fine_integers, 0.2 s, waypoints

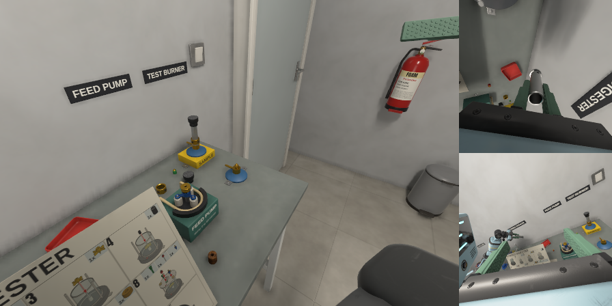R 272 -333 539, 79 61 -12, 54 -77 -33, 110. L 565 326 292, 61 -10 -79, 75 39 53, 24. Base. Camera 164 -44 536, 72 -41 -55, -50 -87 0
27197,-33349,53895,-19494,-3156,-15332,11000,56487,32612,29249,14271,20679,3676,2403,0,0,0

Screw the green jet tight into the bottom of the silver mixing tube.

27215,-33373,53875,-19502,-3150,-15332,11000,55564,31957,31979,14015,19824,4158,19,1,1,0
